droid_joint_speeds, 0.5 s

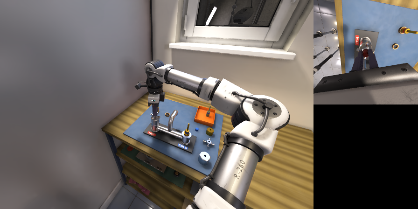R joints 35 111 -82 99 -68 94 149, 712 147 145, 0 0 -100, 99 12 0, 16. Torso joints 497. Base. Camera 256 22 526, 79 20 -58, 25 -97 0

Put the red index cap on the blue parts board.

[-0.03, 0.01, 0.00, -0.22, 0.01, 0.09, -0.24, 1.00, 0.000, 0.000, 0.000, 0.000]
